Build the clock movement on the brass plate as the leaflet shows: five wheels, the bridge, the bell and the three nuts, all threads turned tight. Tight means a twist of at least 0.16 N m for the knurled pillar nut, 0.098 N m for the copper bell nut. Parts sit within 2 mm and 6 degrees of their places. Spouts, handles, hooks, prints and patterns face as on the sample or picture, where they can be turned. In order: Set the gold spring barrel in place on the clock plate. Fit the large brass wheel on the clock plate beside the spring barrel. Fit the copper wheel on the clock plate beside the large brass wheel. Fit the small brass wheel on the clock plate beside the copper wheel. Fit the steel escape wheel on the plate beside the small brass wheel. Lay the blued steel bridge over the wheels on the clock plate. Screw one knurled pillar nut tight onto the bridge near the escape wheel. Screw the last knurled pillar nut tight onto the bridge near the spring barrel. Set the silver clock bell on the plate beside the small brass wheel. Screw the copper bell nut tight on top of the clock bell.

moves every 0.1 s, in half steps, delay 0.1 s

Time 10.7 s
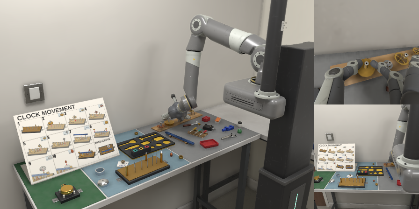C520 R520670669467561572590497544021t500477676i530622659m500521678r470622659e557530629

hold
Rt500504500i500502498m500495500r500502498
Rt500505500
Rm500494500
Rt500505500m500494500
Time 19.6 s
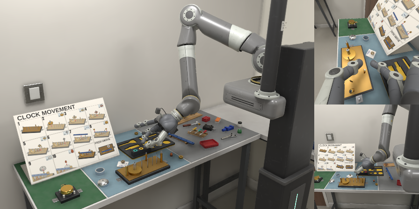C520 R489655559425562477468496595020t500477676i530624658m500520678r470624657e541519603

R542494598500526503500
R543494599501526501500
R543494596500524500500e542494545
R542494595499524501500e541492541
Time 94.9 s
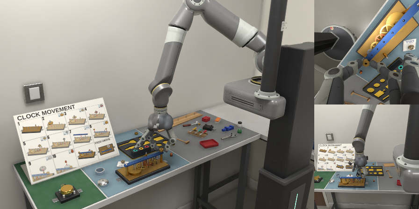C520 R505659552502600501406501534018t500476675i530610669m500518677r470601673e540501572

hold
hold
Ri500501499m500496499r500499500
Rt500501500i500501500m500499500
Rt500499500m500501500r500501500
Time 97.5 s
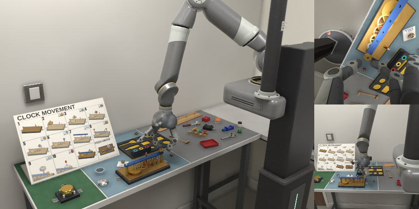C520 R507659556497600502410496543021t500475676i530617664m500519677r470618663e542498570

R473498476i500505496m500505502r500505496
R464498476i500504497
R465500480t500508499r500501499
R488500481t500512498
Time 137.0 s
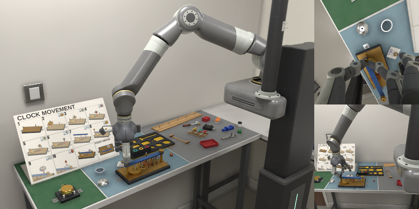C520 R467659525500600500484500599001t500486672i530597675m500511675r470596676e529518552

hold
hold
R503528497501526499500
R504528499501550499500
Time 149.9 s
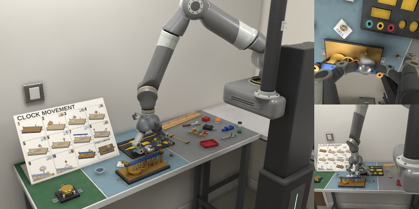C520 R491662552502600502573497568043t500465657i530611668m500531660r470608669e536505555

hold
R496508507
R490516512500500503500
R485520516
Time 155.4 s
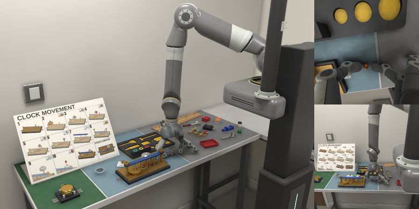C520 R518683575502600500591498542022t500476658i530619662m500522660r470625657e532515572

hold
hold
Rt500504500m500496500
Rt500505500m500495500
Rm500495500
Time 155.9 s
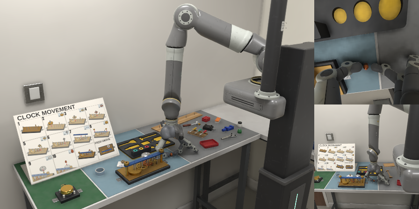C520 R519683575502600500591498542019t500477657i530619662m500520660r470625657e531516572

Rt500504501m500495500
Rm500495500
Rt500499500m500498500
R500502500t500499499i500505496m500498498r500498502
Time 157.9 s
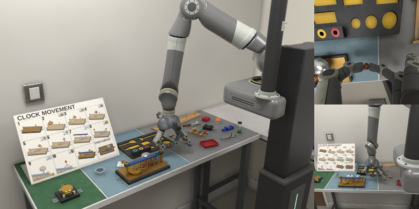C520 R513670575501600502586498551010t500481657i530614666m500514660r470606671e536506570

R441478498500462500500
R444480490499462499500
R448482483499464499500
R457484469500464500500
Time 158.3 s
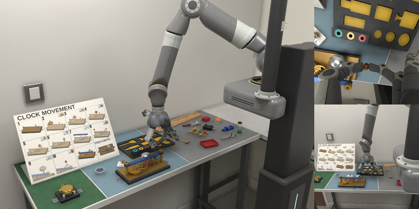C520 R501666573502600501568498574010t500481657i530614666m500514660r470606671e537505571

R466486458501464501500
R471486448499462501500
R473488448499464501500
R476492451500466500500
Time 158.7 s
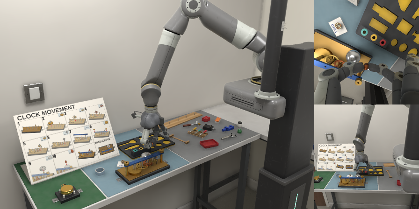C520 R493662564501600502544498590010t500481657i530614666m500514660r470606671e537505568

R479496454500468500500
R487508471500480500500
R495518488
R497516500
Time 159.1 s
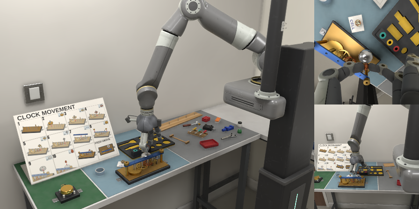C520 R489663556501600502526498596010t500481657i530614666m500514660r470606671e536507564

R500506500
hold
hold
R499504501492500500500
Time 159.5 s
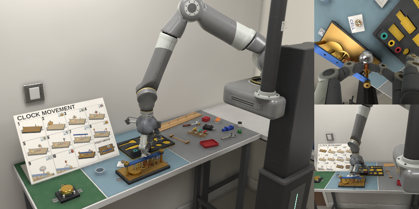C520 R489664555501600502527498596010t500481657i530614666m500514660r470606671e535508564

R494506503486500500500
R491508505485500498500
R491506503485500498500
R494506500
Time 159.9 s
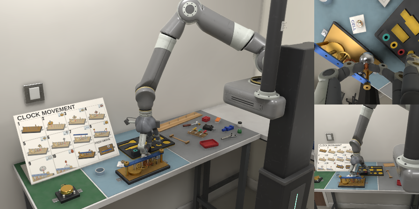C520 R488666556502600493527507596010t500481657i530614666m500514660r470606671e534510572

R499504501
R500504500
R500504500
R501506501
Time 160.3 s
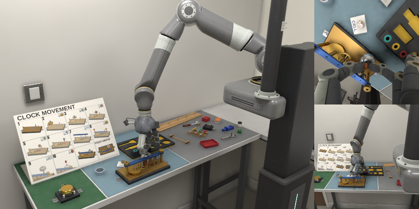C520 R487667556502600490527509596010t500481657i530614666m500514660r470606671e534512577

R501506501500502500500
R500502500500518500500
R500500500499536501500
R501498501499548501500
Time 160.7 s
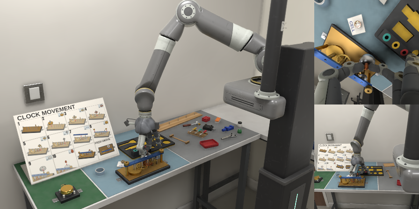C520 R487668556501599490536509593010t500481657i530614666m500515660r470606671e533513576

R501498501500554500500
R500500500501552499500e501492480
R500500500500542500500
R501500501500524500500
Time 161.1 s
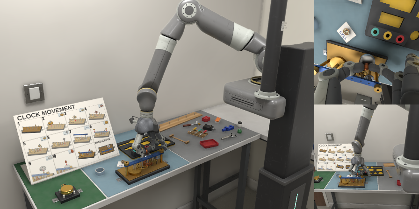C520 R487668556497599490568509573010t500482657i530614666m500515660r470606671e534511573

hold
Rm500497499
Ri500501499r500502499
Rt500501500m500498500
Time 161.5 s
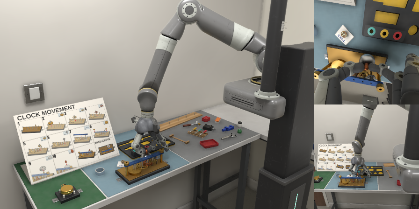C520 R487668556496599490573509568009t500482657i530614666m500515660r470606671e534511571

Rm500499500r500501500
Rt500499500i500501499m500501500r500498501
R500500500t500498500m500502500r500498501
Rt500497500m500503500
hold
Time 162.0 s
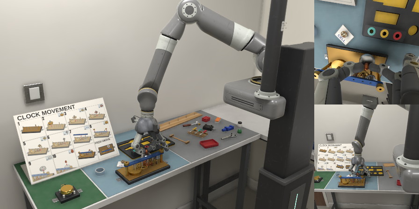C520 R487668556496599490573509568011t500481657i530610669m500516660r470606671e534511571

Ri500505497m500503500r500501499
Ri500506495r500510493
Rr500514490
R501500499506496497500i500510492r500514490
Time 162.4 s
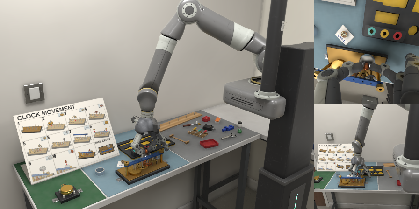C520 R487668556496599490573509568017t500479657i530613667m500519660r470610668e534511571

R501502499514492495500i500510492r500511492
R500502497517488492500i500509493r500507495
R501502499516490493500
R509500513510494496500r500501499
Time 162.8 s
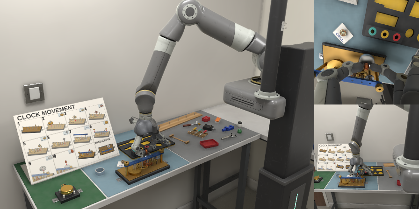C520 R488668556501600500568500573017t500479657i530623658m500519660r470624658e533511563

R515500525r500501498
R509500530t500501500
R502500531r500504497
R492502515t500507498r500503497
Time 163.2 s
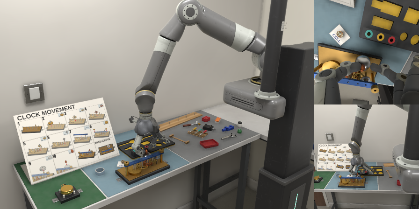C520 R488668559502600503567497574023t500473659i530625657m500519660r470620661e533511560

R483504494t500508498r500505496
R483502473t500507498r500501499
R489502461t500502499r500501499
R501500466t500499500
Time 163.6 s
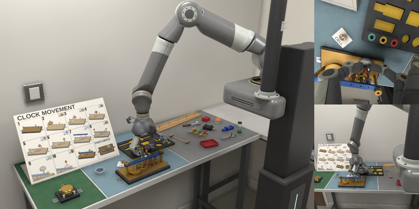C520 R485668557502600503567497574016t500480657i530625657m500519660r470625657e532513560

R509500475
R511500471m500497499
R510500469m500494498
R516500485m500492497
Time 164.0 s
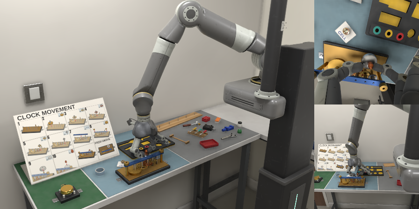C520 R487668552502600503567496574023t500479658i530625657m500526662r470625657e532513556

R522500506m500490496
R520500530m500493497
R511498539m500499500
R499498534m500502501
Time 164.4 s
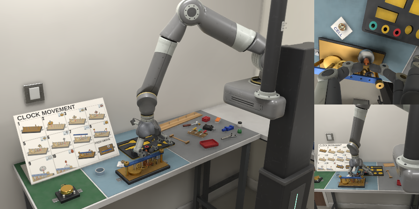C520 R491668555502600503567497574014t500479658i530625657m500516659r470625657e533511556

R492500529
R492500535m500502501
R494502535t500505498
R491502519t500508497
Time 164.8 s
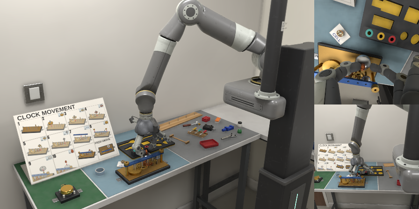C520 R488668559502600503567497575022t500473660i530625657m500518660r470625657e533511560

R483504494t500509497
R481502471t500507497
R489502461t500502499e496506481
R501500466t500499501
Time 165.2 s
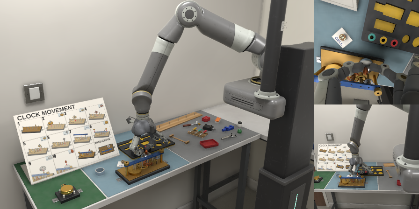C520 R485668557502600503567497574014t500481657i530625657m500519660r470625657e532513560

R511500473t500498501
R512500469t500498501
R510500469
R513500485m500493498
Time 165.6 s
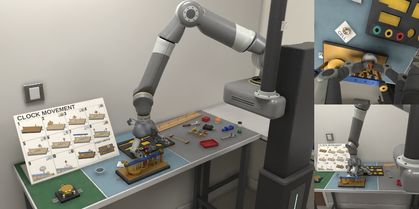C520 R487668552502600503567496574022t500479658i530625657m500525662r470625657e532512556

R522500506m500491497
R522500529m500493497
R511498539m500499499
R499498534m500502501
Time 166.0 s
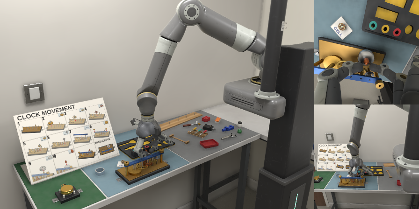C520 R491668554502600503567497574015t500479658i530625657m500517659r470625657e533511556

R492500529
R492500535
R493502537t500505498
R489504521t500508497
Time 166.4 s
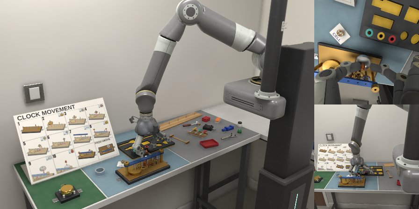C520 R488668559501600503567497575023t500473660i530625657m500519660r470625657e533511560

R483504494t500509497
R481502471t500507498
R489500461t500502499
R501500466t500499500
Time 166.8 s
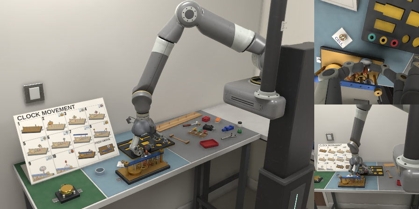C520 R485669557502600503567497574015t500481657i530625657m500519660r470625657e532513560

R511500473t500498501
R511500471t500498501m500497499
R508500471m500495498e502498490
R515500484m500492497
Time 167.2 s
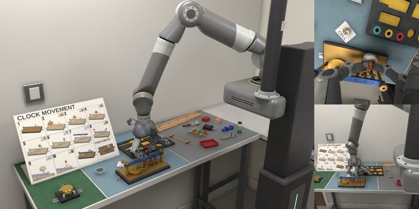C520 R487668552502600503567496574023t500480658i530625657m500526662r470625657e532512555

R522500506m500490497
R522500529
R513498540m500499500
R499498534m500502501
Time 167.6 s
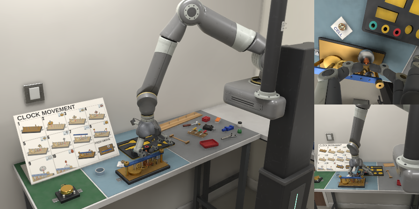C520 R491668554502600503567497574014t500479658i530625657m500517659r470625657e533511556

R490500531
R493502534
R494502535t500505498
R489504521t500507497
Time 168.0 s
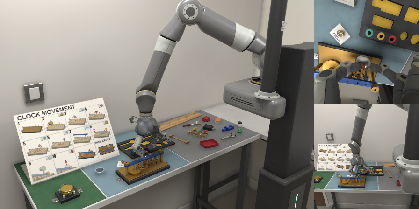C520 R489668559502600502567497575023t500473660i530625657m500519660r470625657e533511560

R481504504t500509496
R485502492t500508497
R495500491t500503499
Rt500499501
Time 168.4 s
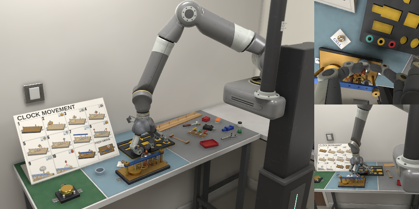C520 R485668560502600503567497574015t500481657i530625657m500519660r470625657e532513561

hold
R500500497
R499500484
R498500472
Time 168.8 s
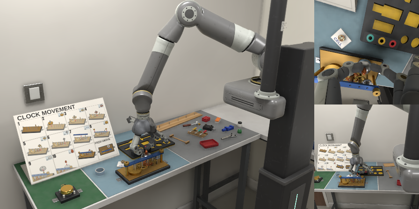C520 R486668559502600503567497574016t500479658i530625657m500519660r470625657e532513561

R504500469
R511500473
R514502471
R511502471
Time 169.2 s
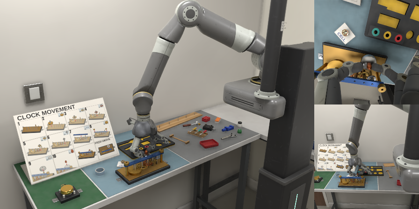C520 R487668554502600503567497574021t500479658i530625657m500523662r470625657e532512557

R516500485m500494498
R521500508m500494498
R516498529
R506498533m500500499
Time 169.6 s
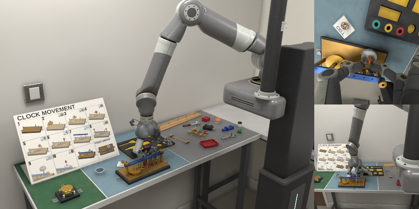C520 R491669552502600503567496574016t500479658i530625657m500518660r470625657e533511555

R496498528m500501500
R489500527
R489500532e498506527
R489502535
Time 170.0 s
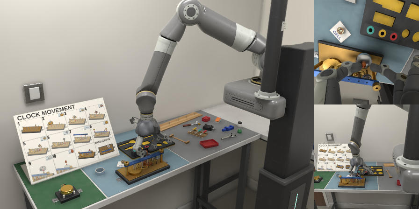C520 R489668557502600503567497575020t500475659i530625657m500519659r470625657e533511558

R485502522t500505498
R483504499t500507497
R485502475
R496500466t500501500
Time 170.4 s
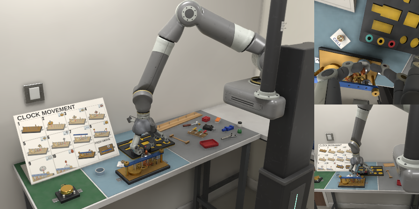C520 R485668559502600502567497574016t500479657i530625657m500519660r470625657e532512561

R505500470
R511500476t500499501
R514500471m500499500
R514502468t500499500
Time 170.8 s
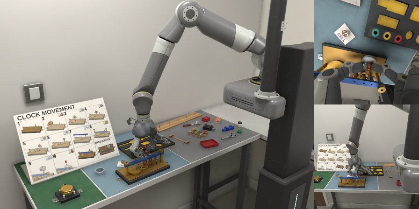C520 R487668554502600503567497574020t500480658i530625657m500523661r470625657e532512557

R516500485m500495499
R520498506m500494498
R515498513m500497499
Rm500499500
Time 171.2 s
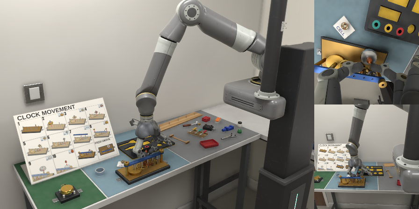C520 R490668552502600503567497574016t500479658i530625657m500519660r470625657e533511555

R501500499m500501500
hold
R501500501500498500500t500499500m500502500
R497500506500488500500
